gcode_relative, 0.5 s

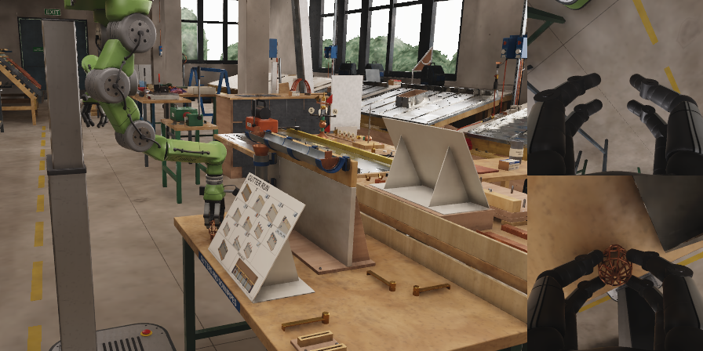R 360 -110 69, 0 0 -100, -51 -86 0, 25, tips 18 -21 146, 18 21 146, -18 21 146, -18 -20 146. L 32 590 352, 0 0 -100, -82 57 0, 33, tips 19 24 146, 18 -25 147, -18 -24 147, -18 24 147. Base. Camera -164 -1776 647, 38 90 -22, 92 -39 2

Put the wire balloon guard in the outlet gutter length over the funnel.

T1 G91 G1 X0.4 Y0.5 Z25.2 A0.0 B0.0 C0.0 S10.2
T2 G91 G1 X0.0 Y0.0 Z0.0 A0.0 B0.0 C0.0 S33.3
